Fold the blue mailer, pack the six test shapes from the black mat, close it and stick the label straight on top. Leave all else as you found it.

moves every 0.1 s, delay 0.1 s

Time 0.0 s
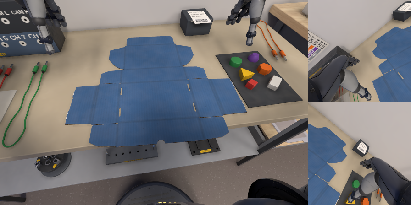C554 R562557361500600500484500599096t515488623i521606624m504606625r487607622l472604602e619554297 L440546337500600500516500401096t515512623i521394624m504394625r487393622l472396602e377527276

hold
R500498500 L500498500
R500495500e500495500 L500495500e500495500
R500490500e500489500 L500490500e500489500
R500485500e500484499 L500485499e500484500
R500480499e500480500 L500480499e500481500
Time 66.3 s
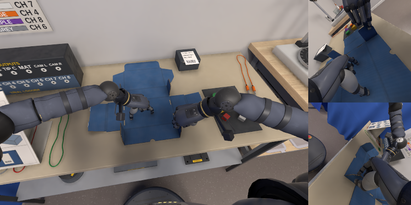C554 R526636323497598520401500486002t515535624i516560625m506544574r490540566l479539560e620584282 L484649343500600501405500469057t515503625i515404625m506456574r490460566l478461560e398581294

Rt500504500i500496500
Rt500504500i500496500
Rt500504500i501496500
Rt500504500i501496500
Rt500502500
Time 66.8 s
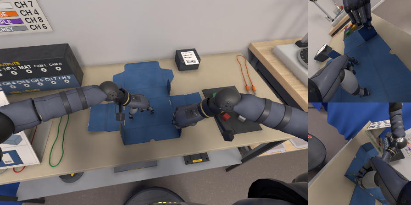C554 R526636323497598521401500486000t515540625i516556626m506544574r490540566l479539560e620584282 L484649344500600501405500469057t515503624i515404625m506456574r490460566l478461560e398581294

Rt501509497i501492497m500500499r500500499l500500499
Rt502519492i503483492m500500497r500500497l500500497 Lt505497501
Rt503526488i504476488l501500497
Rt503524488m500500497r500500497
R499498502502500500500t502524489i503476488m500500497r500500497l501501497
R499495504503500500500m500500497r500500497
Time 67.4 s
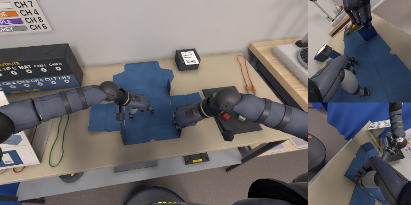C554 R526636323497598521401500486000t516543624i517554625m506544570r490540563l479539557e620584282 L484649343500600501405500469057t515503624i515404625m506456574r490460566l478461560e398581293

R499494508m500500497r500500497
R498493511499500500500t503524489m500500497r500500497l500500498
R498493513497500500500
R498494515496500499500m500500497r500501497l500500498
R497494517496500499500
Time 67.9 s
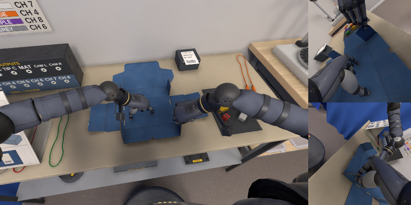C554 R525634327497598520401500486000t516542624i517554625m507544566r490540559l479540553e618585286 L484649344500600501405500469057t515503624i514404625m506456574r490460566l478461560e398581294

R497496518496500500500 Li501502501
R497497518496500500500m500501498r499501499l500501499 Li502502501
R497498518496500499500
R497499519496500499500 Li503502501
R497501520496500500500r500502499l500501499 Li503503501
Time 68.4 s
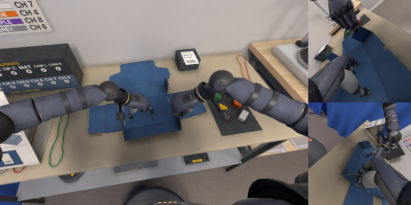C554 R524633335499599511401500486000t516542624i517554625m507545563r490541557l478541552e612587292 L484649344500600501405500469058t515503624i514403625m506456574r490460566l478461560e398581294

R496503520496500500500
R497505519496500499500
R498510519496500499500 Li503504501
R498514519496501499500
R499515517497500499500
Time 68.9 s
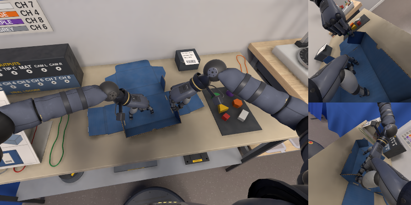C554 R522633344499600503401499486000t514543624i517554625m507545563r490543556l478542551e605590299 L484649344500600501405500469058t514503624i515403625m506456574r490460566l478461560e398581294

R500517515497500498500
R501519512t506523489 Li502504501
R501516509 Li502505501
R502514504
hold
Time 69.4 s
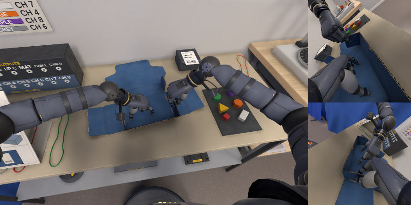C554 R522637350499600500401499486000t513543623i517554625m507545563r490543556l478542551e601591302 L484649344500600501405500469058t515503624i516403625m506456574r490460566l478461560e399581294

Lt505496500
Rt509523489i504477489
R502510499
R501506498 Li501506500
R500502496 Lt505495501
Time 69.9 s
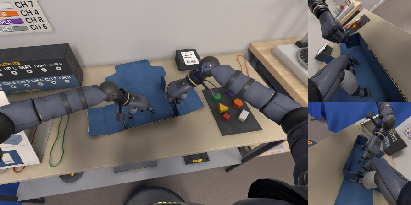C554 R521636350499600500401500486000t513543623i516554625m507545563r490543556l478542551e601591302 L484649344500600501405501469058t515503624i516403625m506456574r490460566l478461560e398581294

R502500494
R503499492
R504498490 Li501506502
R505499488 L498509497t505494502
R504500486 L499504497i500507502
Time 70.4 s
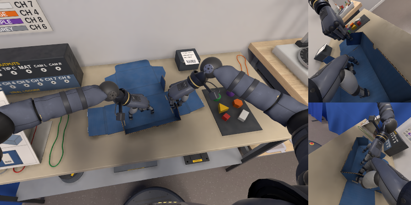C554 R523635345500600500401500486000t513543624i516554625m507545563r490543556l478542551e604590299 L484649344500600501405501469058t515503624i516403625m506456574r490460566l478461560e398581293

R504501486 L501498498500500500500t505494502
R503501491 L501492498
Rt509524489 L500488498t501498500
R500501494 L500490498t497503499i500496499
R499501490 L500495498t496504499i500495499
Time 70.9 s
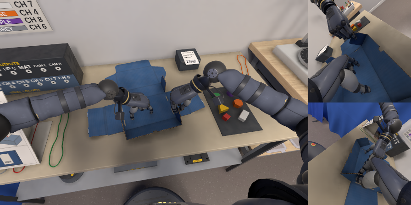C554 R524635340500600500401500486000t514543624i516554625m507545563r490543556l478542551e607589296 L484645342500600501405501469050t519498625i516410626m506456574r490460566l478461560e397579293

R498501487 Lt496504499i499495499
R498501485
R499501486
R499500488 Li500499500
R499500493
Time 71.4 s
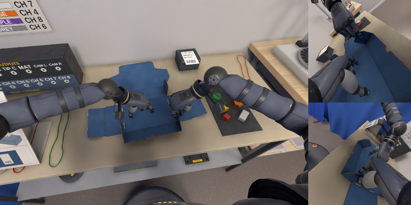C554 R523635333500600500401500486000t514543624i516554625m507545563r490543556l478542551e610589293 L484645342500600501405501469056t515502624i515405626m506456574r490460566l478461560e397579293

hold
hold
Rt507518492i503483492 L497507498500497500500
R500498500t502506498i501494498e502496501 L494513497499494500500
R500487500t500499500i500501500 L494515497499495500500
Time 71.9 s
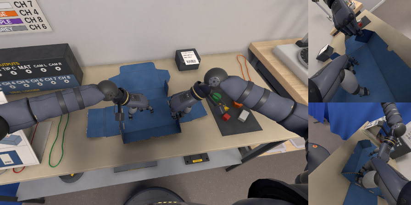C554 R523635332500600500401500486000t515542624i516555625m507545563r490543556l478542551e610588293 L483648341500600500406500465057t515502624i515404626m506456574r490460566l478461560e396580292

R500475500500501500500t500498500i500502500 L496513499500497500500
R499472499500503501500t500497500i500503500 L498510499
R498477498500506502500t500496500i500504500
R496486497500510502500t500487500i499512500m500498503r500498504l500498504
R495493496500514503500t500479500i499519500m500499504r500499504l500499503 L497509499
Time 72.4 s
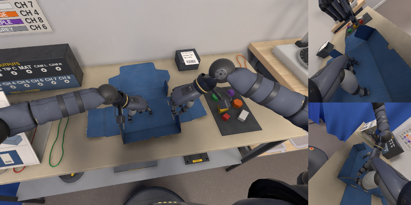C554 R522623331498600501400498495001t515536624i516560625m507545563r490542557l478541551e613584293 L483649342500600500407500463057t515502624i515404625m506456574r490460566l478461560e396581292

R494497495500516504500t500473500i499525500m500499508r500498507l501498506
R495499495501518504500t500471500i499527500m500499507 Li501501500
R494501495501518504500t501475501i500524500m500500506r500500504l500500503
R494501495501518504500t500481500i500517499m500500504r500500502l500500502 Lt501500500
R493501495501518504500r500500502l500500502
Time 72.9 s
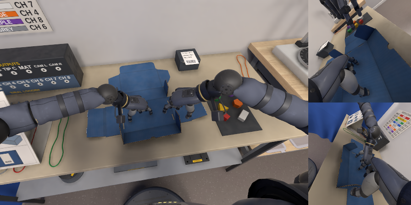C554 R519622328491600504404491528058t515497625i515598625m507543573r490541564l478540557e617584287 L483649342500600500407500462057t515502624i515403625m506456574r490460566l478461560e396581292

R493501496501519504500i500503500l501499502
R492503497501519504500r500500502 Li500502500
R491505498502518504500
R490508499503518503500
R490510501503518503500
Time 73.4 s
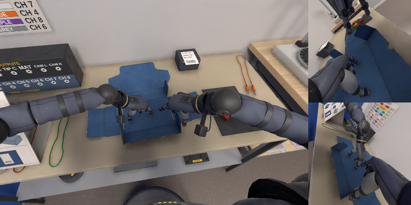C554 R514624326487598511421483558064t514493624i515601625m507543574r490541566l479539559e615592281 L483649342500600500407500463058t515503624i515403625m506456574r490460566l478461560e396581292

R489510502504518504500 Li500503501
R488510503504518504500
R489511502504518503500
R490512500504518503500
R491515495505516503500
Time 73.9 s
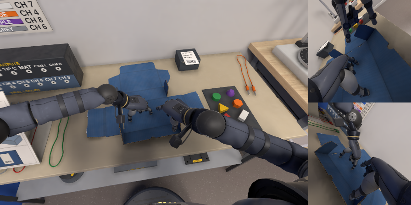C554 R509630327485596523446473580064t515493624i515601625m507543574r490541566l479539559e604609273 L483649342500600500407500463057t515503624i515404625m506456574r490460566l478461560e396581292

R494520490505514502500 Lt501499501
R497525490505512502500e488518468
R499527493505510502500e492512471 Li501504501
R499518497503506501500
R499507499
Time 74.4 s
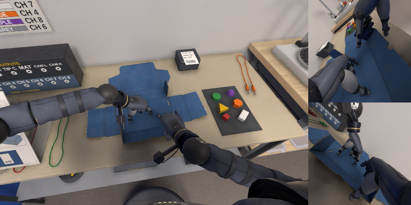C554 R507641323486593533465464586064t515493624i515601625m507543574r490541566l479539559e598618259 L483649342500600500407500463057t515502625i515404625m506456574r490460566l478461560e396581292

hold
hold
hold
R497498512499500500500 Lt500499500
R494497522497500499500
R494498521492501497500 Lt501499499
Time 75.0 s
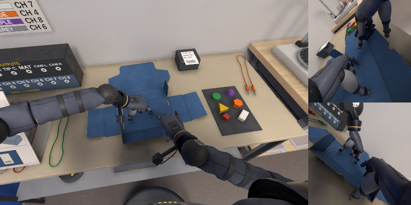C554 R507641326487594532465465587065t515492624i515601625m507543574r490541566l479539559e595619262 L483649342500600500407500462057t515502625i515404625m506456574r490460566l478461560e396581292

R495498517488501495500t500503501
R495498516485500494500 Li500504501
R496500517483500493500t500508502
R496502518483500493500t501511503
R495503518483499493500t501512504
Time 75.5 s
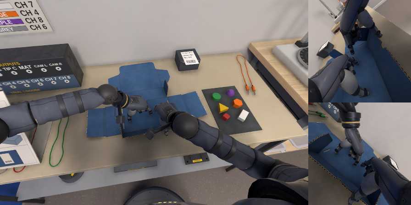C554 R505640333497600507464492593072t514485622i515601625m507543574r490541566l479539559e585619279 L482649342500600501407500462057t515502624i514404625m506456574r490460566l478461560e396581292

R496505517483499493500t501513504 Lt501499501
R496507516483500493500t501515504
R497509515484501493500t501518505 L498509498499500500500i502505500
R497511513485500494500t501520505 L498509499
R498513509485500494500t501520505 Lt503499500i503504500
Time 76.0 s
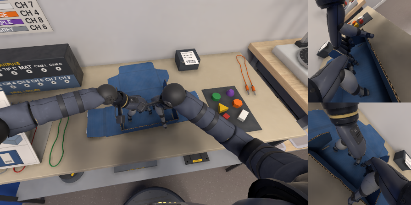C554 R503641339509597476464526590072t514485622i515601625m507543574r490541566l479539559e572616294 L482649342500600501407500462057t514502624i514404625m506456574r490460566l478461560e396581292

R499515505487500494500t502522505
R499513503492500496500t502523505
R500510502t503524505 L498507499t503499501
Rt503525505 L496498500i501504501
Rt504525505 L493487503
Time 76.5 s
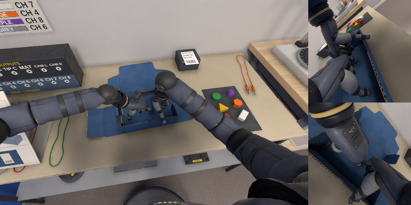C554 R503643340516590460466543584069t513487623i515601625m507543574r490541566l479539559e567614298 L482649342500600500407500462056t515502624i516405625m506456574r490460566l478461560e395581292

Rt504525505 L490472509t501500500i500500501e491483501
Rt504526505 L489466511500501500500t499500500i499497500e491479502
L493478508t498501499e495486502
Rt505526504 L498493504i499498499
Rt505526504
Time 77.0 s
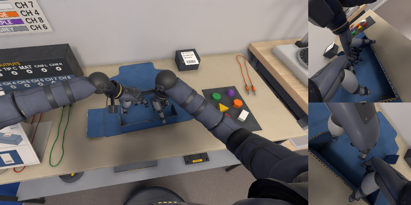C554 R503642340516590460466543583067t514490624i515601625m507543574r490541566l479539559e567614298 L478637345500600500407500463056t516502625i516405626m506456574r490460566l478461560e392574292

hold
Rt503515501
Rt501505500 L500501501
Rt500499500i500503499
Rt499495500i501503499 L490497504501500498500t500493499i500509496
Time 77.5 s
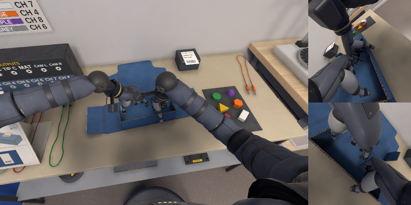C554 R503644340515591462466541585045t518511627i515599626m507543574r490541566l479539559e568615297 L478637345500600500407500463057t515503624i515404625m506456574r490460566l478461560e392574292

Rt499492500 L472490509502499494500t501488493i500513488
Rt498492499i501504499 L459487509503498492500t500486486i500515483
Rt497493498 L455488505503499492500t501488484i501509486
Rt497495499 L457492498502499493500t499496491
Rt498501500i501497501m500500499r500500499l500500499 L459496491502499494500t499498497i500499500
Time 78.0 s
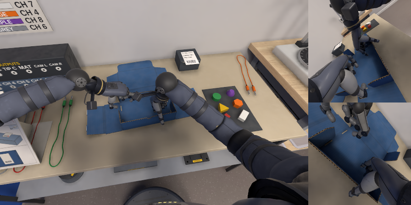C554 R503644340515591462466541585059t517497625i515599626m507543574r490541566l479539559e569615296 L461631347511599505408512462032t516486610i516422608m506456574r490460566l478461560e379574279

Rt499508502i501491502m500500497r500500497l500500497 L460501484502499495500t500495498i500504499m500500499r500499499l501500499
Rl501500497 L460504479502497495500t501498498i500501500m500501500r500500501l501500500e476496460
Rt499514502i501487502m500500497r500500497 L461508477502494495500t501496499i501505498m500500499r500500499l500500499
Rm500500497r500500497l501501497 L463512477501491496500t500501499i500498500m500500501r500500501l500500501
Rt500509501i500496500m500500497 L465518479501490496500
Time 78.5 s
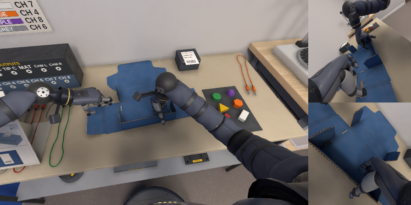C554 R503644340515591462466541585051t515500626i515589628m507543571r490541563l479539557e569615296 L440633337520597511413523456026t516482607i516425607m506457574r491460565l479461559e367572256

Rt500501501i500504500m500500497r500500497 L467524482502489496500
Rt500497500i500508499m500500497r500500497l500500498 L475522487501491497500
Rt500496500i500510499m500500497 L488511494
Rt500497499i500510498m500501498r499501498l499501499 L498503500500499500500l500500499
Rt500504500i500504499m500501500r499501500l500501500 Lm500500499
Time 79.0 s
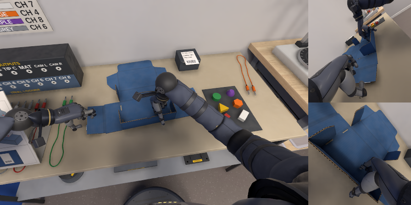C554 R503644340515591462466541584055t515496625i515589628m507543566r490541559l479540553e569615296 L427641330523596516422528445029t516484607i516423607m506456575r490460566l479461560e364573245

Rt500511502i500497500m500501500r500501500
Rt499512502i500495501m500501499r500501499l500501499
Rt499508501i500499500m500500498r500501498
Rt499493498i499516496m500499503r500499503l501499503
Rt500488497i500519495m500498508r500498508l501498507
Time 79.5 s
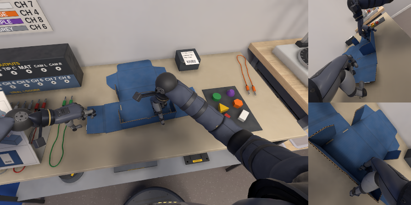C554 R503644340515591462466541584047t515503626i515586628m507545565r490542558l478541552e569615296 L427641330523596516422528445029t516484607i516423607m506456574r490460566l479461559e364573245

Rt500487497i500521495 L500502502500498500500
Rt500492498i500519495m500500506 L498508505500492500500
Ri500518495 L497514506500488500500
Rt499500500i500518494 L498516505
Rt499503501i500518494 L499515504
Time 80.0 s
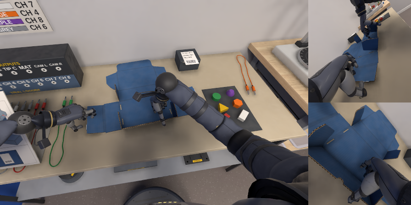C554 R503644340515591462466541585069t515486622i515596626m507543574r490540566l479539559e568615296 L426645331521596519428528436029t516484607i516423607m506456574r490460566l479461559e364574246

Rt500505501i501517494 L500516504
Rt500506502 L502515503
Rt500507502 L506510502500504500500e503505507
Rt500507502i501511496 L509505504500508500500e504506510
Rt500508502i501509497 L510502512500508500500
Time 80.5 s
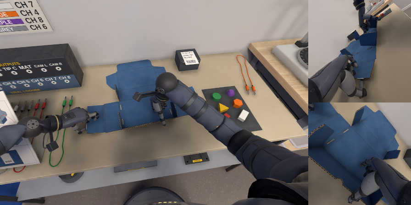C554 R503643340515591462466541585070t515488623i515603624m507543574r490540566l479539559e569615297 L428651332522596518426528439029t516484607i516423607m506456574r490460566l479461559e366578249

Rt500508502i501506498 L510501518500506500500
Rt499509502i500504499 L511498520501506498500
Rt499509503i500502500 L511495518502505496500
Rt499510503i500501501 L507487517503500495500
Ri501499501 L506477515504497494500
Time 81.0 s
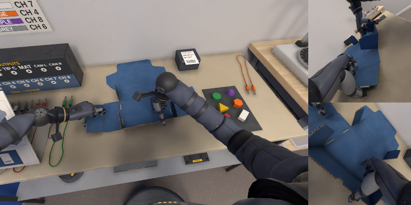C554 R503643340515591462466541585069t515488623i515602624m507543574r490540566l479539559e569615296 L434649340527595518421533448029t516484607i516423607m506456574r490460566l479461559e370583255

Rt500512503i501499500 L512467510504502493500
Rt500514504i501498501 L519463506503509494500
Rt500515504 L525463506502511497500e502491515
Rt500516504i501496501 L530467507501511499500
Rt500517504 L533472508499508501500
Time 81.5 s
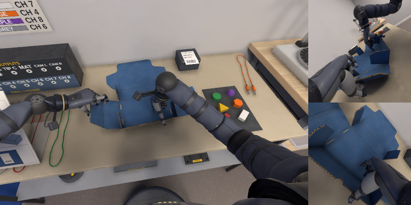C554 R503644340515591462466541584070t515487623i515601625m507543574r490540566l479539559e569615297 L444631345538590520420543459029t516484607i516423607m506456574r490460566l479461559e371580260

Rt500518504 L537478509498505502500t501499500
Rt500519504 L541485511498502503500
Rt500519503i500497501 L543492512498500504500e515490533
Ri500496501 L542501512498500504500r499501499e518491533
Ri500495501 L538508511498500504500t502498499
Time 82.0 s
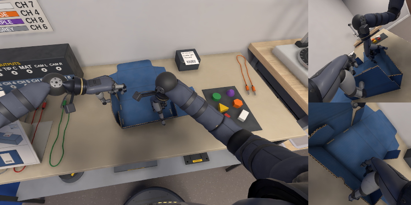C554 R503643340515591461466542584063t515493624i515599625m507543574r490540566l479539559e568615297 L465621349534593515415537463030t515484607i516423607m506456574r490459567l479461559e379575278

L529514509497499505500
Rt500513503i500496501 L520518507497499505500
L515521505498500506500
Ri501497501 L512524504498500506500
L508524504497500507500
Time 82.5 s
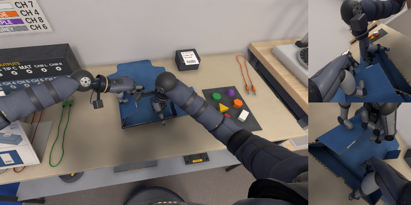C554 R503644340516591461466542584062t515492624i515596626m507543574r490540566l479539559e568615297 L478630352524597511411526462027t516482606i516423607m506456574r490460566l478461559e388576288

L504522503496500508500
Ri500504500 L502524502496500507500t500502500
Ri499506498 L503528502496500506500t500503501e511504508
Rt502511502i499506499 L503531502497500504500e509507505
L499527501t500504501e502508499
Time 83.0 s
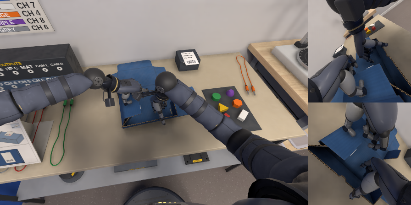C553 R504643341516591461466542584059t514496625i516597626m507543574r490540566l479539559e568615299 L479633354510599506409511460027t516481606i516423607m506456574r490460566l478461559e393572296

Rt502509502 L491513499499502496500
Rt502508501 L481496497501502493500t500505502
Rt501509501 L472481495502500491500
Ri498504499 L469467494503500490500t500505501
Rt499511502i499506498 L468463493504500490500
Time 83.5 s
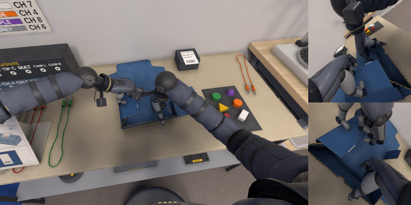C554 R503643339515591461466542584061t516494624i516596626m507543574r490540566l479539559e568615297 L471627350516598507410518460030t516485607i516423607m506456574r490460566l478461559e383570284

Rt499509502i499507498 L471467494503500491500t500499499m500500501
Rt499508502i499507498 L484483498t500498499
Rt499508502i499507498 L495496501t500497499
Ri499507498
Rt500509502i500508498 L500501503500500500500
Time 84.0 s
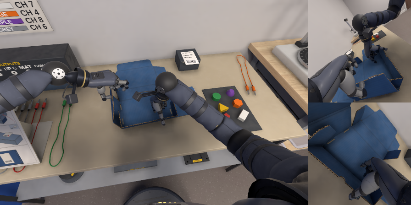C554 R503643339515591461466542584063t515493624i515598626m507543574r490540566l479539559e568615297 L462616348525596511412528461029t516484607i516423607m506456575r490460566l478461559e376569277

Ri500508497
R501504502501500500500t500504501i500499499 L500501502t499506506i499494507
R502496500503500501500t500501500i500489500 Lt499510513i499487517
R502486497507499503500t499500500i500485501e511498498 Lt496517517i499486517
R502477495511498505500i500486501 Lt500514512i500491510
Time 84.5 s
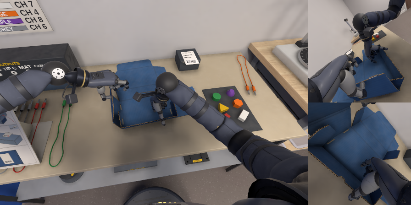C554 R504642339514592465465538586060t516493624i515594625m507543574r490540566l479539559e571615295 L462616348525596511412528461041t515491616i515412620m506456575r490460566l478461559e376569276

R502473493512495506500i500488500 Li500495502
R503472494512493506500i500489500 Lt501503501
R504471498512490506500i500489500 L502499501
R504469502510487506500t500503501 L510493504501500503500e504489510
R505469506508486505500t501523502i502483496m500500498r500500499l500500499 L517489506502501507500
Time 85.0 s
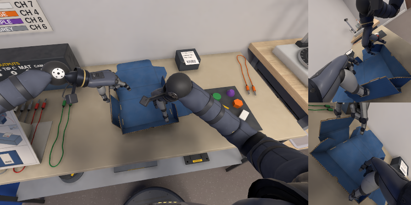C554 R505627338507599488450514586052t515492624i515575626m507543574r490540566l479539559e580612294 L463616348525596511412527461057t515503625i515405625m506456575r490460566l478461559e377567278

R508472509507485505500t500504500i500495500m499500500r500500501l500500501 L522492507503502511500
R510477513506484504500t500507499i500498500 L523498508503502513500
R512483518505483502500t500501498r500500501l500500501 L523504509504501514500t501499499
R514490523504482501500t500507499 L523509510504501514500
R516494527503482500500t500509499 L524515510503501511500t501498499
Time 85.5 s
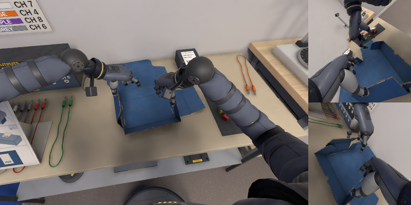C554 R509614345502600501426500567036t515505625i515569625m506543574r490540566l479539560e589605298 L474614353503599517407509465057t515503624i515404625m506456575r490460566l478461559e388560292

R518497529502482499500t500512500 L525520508503501508500t500499500
R518498529502482499500t500513500 L524526507t500498501
R516498529502482499500t500513500 L522531505501500502500e523512513
R510499528503482499500t501514498i502485497m500500499r500500498l500500499 L518535504
R505502527503482499500t500500499i499500500m501500500r500500499 L512537503
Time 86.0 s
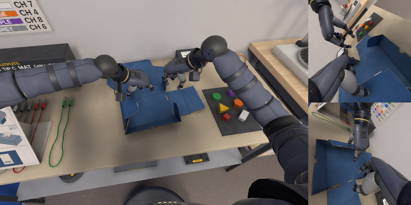C554 R518612359502600505409500541021t515520624i515569625m506543574r490540566l479539560e592598302 L485626357493598519406500466057t515502624i515404625m506456575r490460566l478461559e399563299

R498505527504482499500t500503500i500497500 L506538501500500499500
R493507527505482499500t499498501i498508501m500500501r500500501 L501537500t501501500
R489508526505482499500l501500501 L498534500t501502500
R488509526505483500500 L498528500
R489511525505484500500 L499522500t501503500
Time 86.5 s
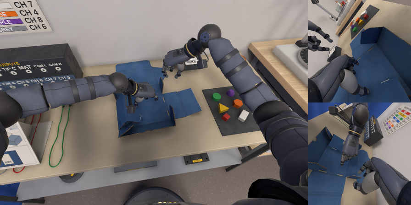C554 R516615376500599514400499505016t515525624i515568625m506543574r490540566l479539559e581593312 L489646358493598519406500466055t515501625i515404625m506456575r490460566l478461559e406575300

R490514523505485500500 L500515500t500501500
R491517522506488500500 L498510499
R491522523506490500500 L497510499e500501500
R492527523505492500500 Lt501498500
R493525520504494501500 Lt502497501i502499501
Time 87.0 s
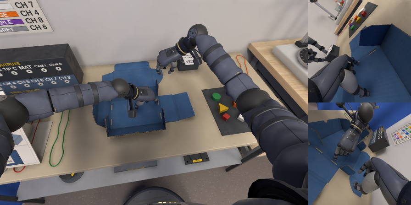C554 R511623388496597522402500482016t515524624i515569625m506543574r490540566l479539560e571590318 L489649358493598520406500466058t514504624i514404625m506456575r490460566l478461559e407576301

R496514511
R499504504501499500500
hold
Lt501492501i501506501m500500499
Lt501482501i501516501m500500497r501500497l501499498
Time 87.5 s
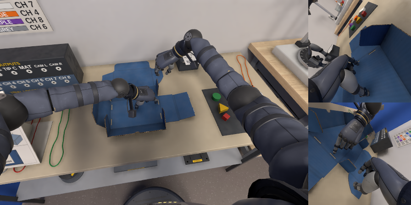C554 R509629393494597525403500476016t515524624i515569625m506543574r490540566l479539560e566589320 L489649358493598520406501466058t514504624i514405626m506456575r490460566l478461559e407576301

Lt502472500i502526500
R500501503 Lt502470500i502527500m500500497l501499497
Lt503476500i503522500m500500497r500500497
R500502503 Lt503491500i502506500m500500497l500500498
R500502502 Lt503502500i501498500m500500497r500500497l500500498
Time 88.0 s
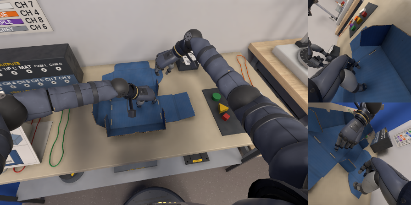C554 R509630393494597525403500476016t515524624i515569625m506543574r490540566l479539560e566589320 L489649359494598521406501466033t512486625i514421627m506456570r490460562l479460556e406576301

Lt503506500i501494500m500500497r500500497l500500498
Lt503510500i501490500m500500497l500500498
R494501498500502500500 L498505499t503511500i501489500m500500497r499499498l500499498
R486500492500505500500 L498496498499500500500t503512500i501488500m500500499r499498500l500499500
R483500489500506500500 L494491497500502500500i501489499m500500502r500499501l500500501
R485500488500505500500 L486488496500504500500t500506500i500494499m500500506r500500505l501502505
